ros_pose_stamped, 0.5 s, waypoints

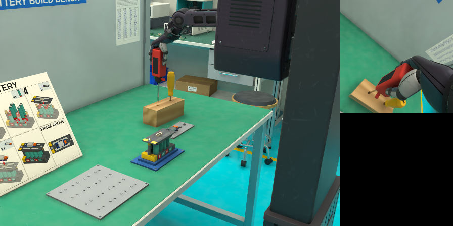R 591 -412 253, 0 -1 -100, 100 -6 0, 35, tips 14 16 105, 19 64 106, 3 64 105, -11 63 102, -23 59 92. Base. Camera -261 820 605, 51 -79 -35, -83 -55 3
pose: {position: {x: 0.5907, y: -0.4118, z: 0.2534}, orientation: {x: 0.729, y: 0.684, z: -0.003, w: 0.003}}
gripper: {position: 0.0354}
thumb: {thumb_x: 0.0137, thumb_y: 0.0160, thumb_z: 0.1046}
index: {index_x: 0.0194, index_y: 0.0639, index_z: 0.1055}
middle: {middle_x: 0.0032, middle_y: 0.0640, middle_z: 0.1050}
ring: {ring_x: -0.0108, ring_y: 0.0634, ring_z: 0.1022}
little: {little_x: -0.0234, little_y: 0.0589, little_z: 0.0915}
base: {forward: 0.0000, left: 0.0000, turn_left: 0.000}

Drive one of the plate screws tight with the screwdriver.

pose: {position: {x: 0.5907, y: -0.4113, z: 0.2663}, orientation: {x: 0.729, y: 0.684, z: -0.002, w: 0.002}}
gripper: {position: 0.0206}
thumb: {thumb_x: 0.0165, thumb_y: 0.0619, thumb_z: 0.0806}
index: {index_x: 0.0171, index_y: 0.0351, index_z: 0.0954}
middle: {middle_x: 0.0034, middle_y: 0.0483, middle_z: 0.1000}
ring: {ring_x: -0.0103, ring_y: 0.0565, ring_z: 0.1006}
little: {little_x: -0.0233, little_y: 0.0587, little_z: 0.0915}
base: {forward: 0.0000, left: 0.0001, turn_left: 0.000}
